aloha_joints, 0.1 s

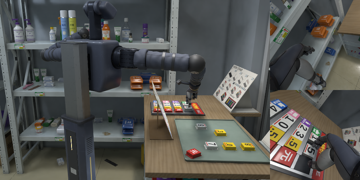R joints 85 70 -111 93 96 -27 -12, 543 -366 60, 0 2 -100, 87 49 1, 46, tips 15 16 125, 24 76 125, 6 77 126, -10 43 56, -22 42 51. L joints 25 81 8 138 81 -94 47, 384 325 328, 0 0 -100, -100 0 0, 96, tips 15 12 123, 21 -106 124, 4 -106 125, -12 -107 122, -28 -104 102. Torso joints 729. Base. Camera -928 -967 571, 79 56 -26, 58 -81 0
[0.442, 1.414, 0.133, 2.417, 1.415, -1.637, 0.816, 1.00, 0.015, 0.012, 0.123, 0.021, -0.106, 0.124, 0.004, -0.106, 0.125, -0.012, -0.107, 0.122, -0.028, -0.104, 0.102, 1.476, 1.229, -1.934, 1.627, 1.671, -0.475, -0.214, 0.48, 0.015, 0.016, 0.125, 0.024, 0.076, 0.125, 0.006, 0.077, 0.126, -0.010, 0.043, 0.056, -0.022, 0.042, 0.051, 0.729, 0.000, 0.000, 0.000]

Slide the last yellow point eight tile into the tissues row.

[0.444, 1.416, 0.131, 2.418, 1.416, -1.636, 0.817, 1.00, 0.015, 0.012, 0.123, 0.021, -0.106, 0.124, 0.004, -0.106, 0.125, -0.012, -0.107, 0.122, -0.028, -0.104, 0.102, 1.501, 1.396, -1.957, 1.765, 1.469, -0.480, 0.030, 0.60, 0.015, 0.010, 0.125, 0.024, 0.083, 0.125, 0.006, 0.083, 0.126, -0.010, 0.041, 0.062, -0.022, 0.041, 0.054, 0.729, 0.000, 0.000, 0.000]
